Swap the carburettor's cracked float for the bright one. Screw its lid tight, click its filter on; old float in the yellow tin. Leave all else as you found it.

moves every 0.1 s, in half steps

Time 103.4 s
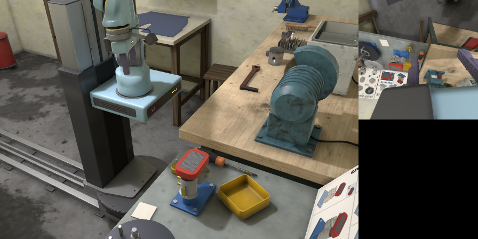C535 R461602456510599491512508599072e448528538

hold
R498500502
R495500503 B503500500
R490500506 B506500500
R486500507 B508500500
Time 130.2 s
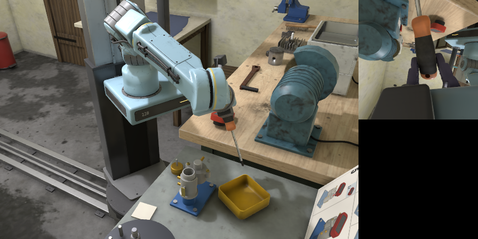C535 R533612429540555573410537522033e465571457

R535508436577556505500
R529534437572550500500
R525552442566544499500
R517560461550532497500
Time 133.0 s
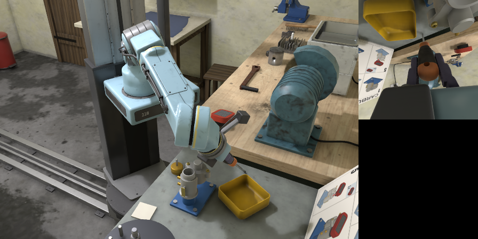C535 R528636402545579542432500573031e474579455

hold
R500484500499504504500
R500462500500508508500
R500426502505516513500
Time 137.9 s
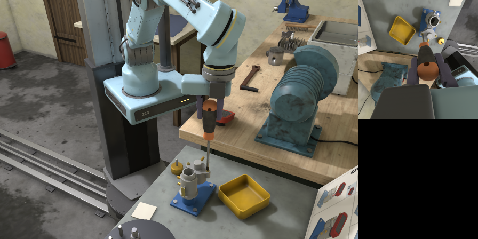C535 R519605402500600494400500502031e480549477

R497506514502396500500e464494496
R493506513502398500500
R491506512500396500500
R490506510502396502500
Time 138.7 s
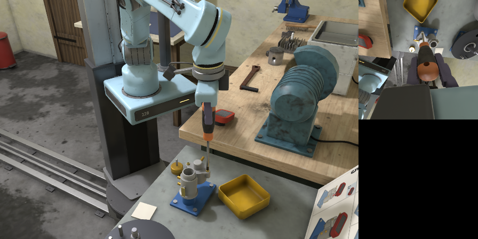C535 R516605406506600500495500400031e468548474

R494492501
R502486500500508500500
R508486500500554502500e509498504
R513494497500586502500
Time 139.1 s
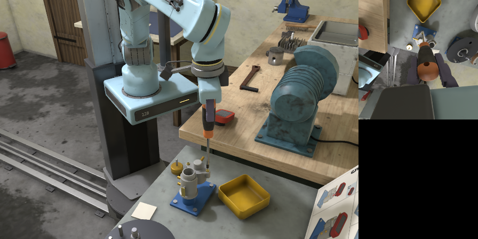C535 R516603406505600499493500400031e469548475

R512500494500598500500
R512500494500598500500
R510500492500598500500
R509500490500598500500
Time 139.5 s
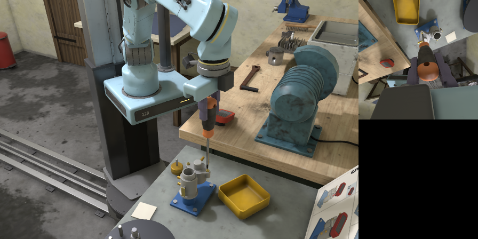C535 R518603405503600496426500433031e474548476

R507500489500600500500
R505500487500604500500
R503500486500606500500
R499500487500608500500
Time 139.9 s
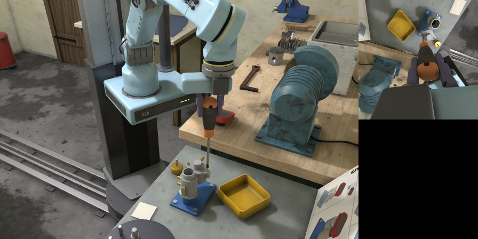C535 R519603402500600495400500504031e481550476

R495500487500610500500
R491500486500610500500e517516489
R490500490500614500500e512516491
R487500493500614500500
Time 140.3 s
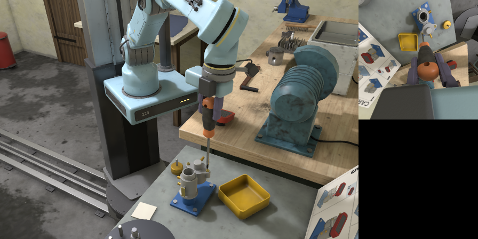C535 R517602399496600497438500578031e485553475

R487500495500614500500
R484500496500616500500
R485500501498614500500
R487500505498612500500
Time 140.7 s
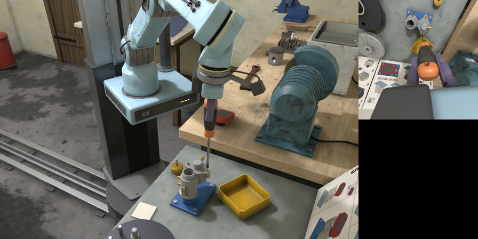C535 R515603399495600501520500598031e488555474

R488500508500610500500
R488500509500608500500
R491500510500608500500
R493500513498606500500
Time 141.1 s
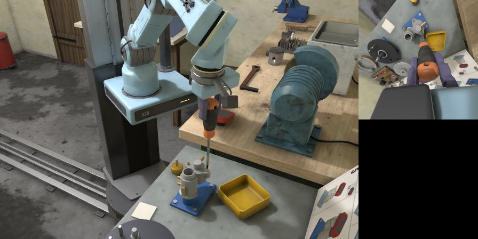C535 R512603401497600505586500551031e491554476

R495502513498602500500
R498500510500572500500
R499500504500530500500
hold
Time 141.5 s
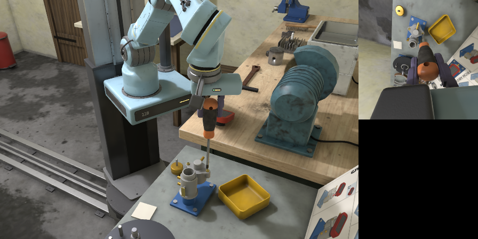C535 R511603402500600505600500501031e492552479

hold
R500508500e493500496
R500518498502494498500e493502494
R502514492502456498500e492508488
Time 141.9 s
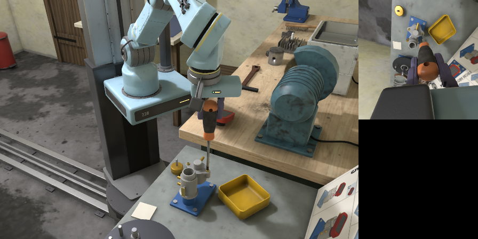C535 R511605402500600506600500502031e491552478

R503508488500416502500e492512482
R507508485500396502500
R507508485500390500500
R511508488502388500500
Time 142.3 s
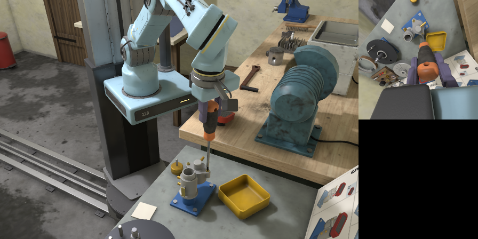C535 R512605400496600504580500560031e490555475

R512508491500388500500
R514508493500388500500
R515508497502386500500
R516508500502382500500
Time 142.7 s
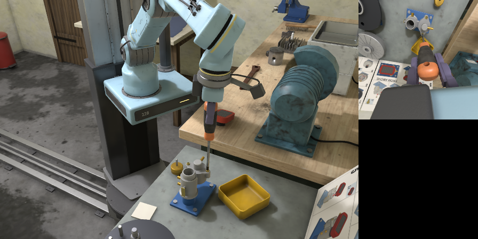C535 R515605398494600500498500600031e488555474

R516508504500382500500
R513508507500384500500
R512508511502382500500e472484504
R509508512502386502500e471486502
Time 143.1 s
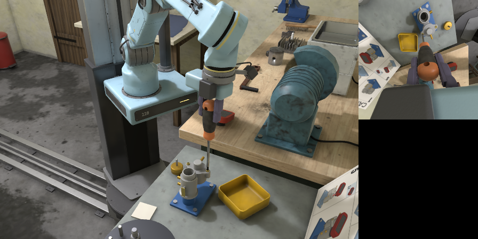C535 R518604400497600495421501562031e484552475

R505508513502386500500
R501508515502388500500
R499508514502394502500
R497508514502396502500
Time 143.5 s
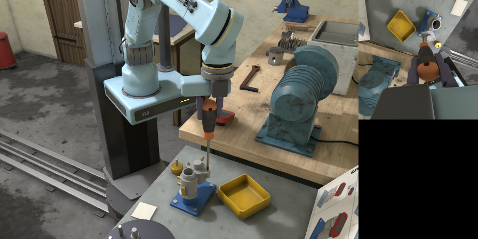C535 R519604403502600494401500483031e478548477

R493508511502396502500
R490508510502398500500
R488508508500400502500
R487508505500400502500
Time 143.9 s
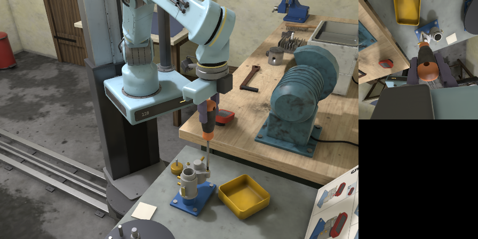C535 R518604405505600496434500425031e472547476

R487506503502404502500e473510486
R485506501500404502500e473512484
R486504499500416500500
R494494499500456500500
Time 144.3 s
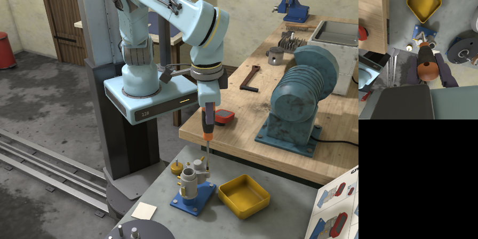C535 R515604406507600501507500400031e466549473

R502486498500504502500
R508488500500550502500
R513496499500582500500
R513498497500596500500
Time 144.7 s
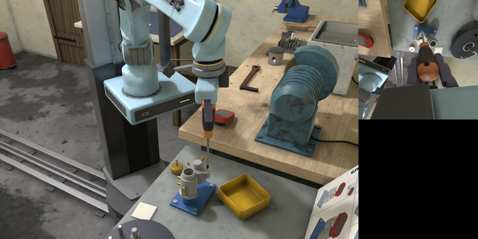C535 R516603406506600499476500403031e469548475

R512498494500598500500
R510500492500600500500
R509500490500600500500
R507500489500602500500
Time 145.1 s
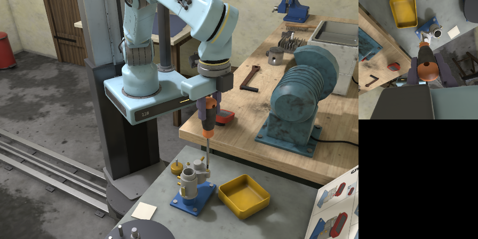C535 R519602404504600495416500446031e475548476

R505500487500602502500e524510495
R503500486500604500500e524514493
R499502485500608500500e528514496
R495500487500610500500e528516494
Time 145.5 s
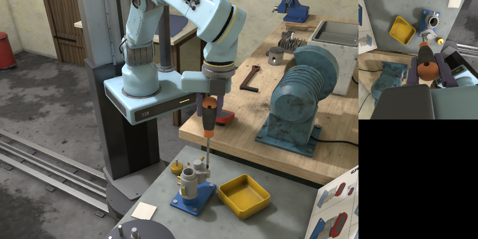C535 R519603401499600494402500522031e481550476

R492500488500614500500e524516493
R490500490500614500500
R488498491500616500500
R487500495500614500500
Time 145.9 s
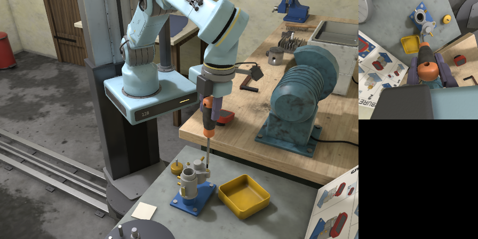C535 R517602399494600497455500589031e486554474

R484502498500614500500
R485500501498614500500
R485500503498610500500
R488500508500608498500
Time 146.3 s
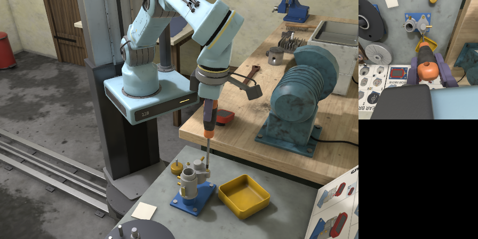C535 R514603399494600502539500592031e489555474

R490500510500608498500
R490500510500606500500
R493500513500602500500e503488513
R497500514500602500500e505486515
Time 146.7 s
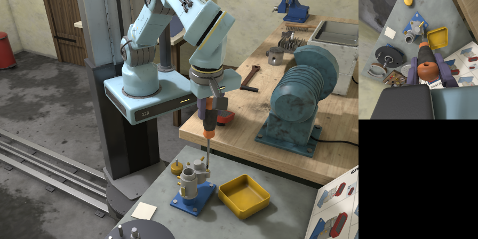C535 R512603401498600506594500535031e490554476

R498506510500576500500e507490514
R501516504500536500500e505496507
R501516496500480500500
R502508490500428500500
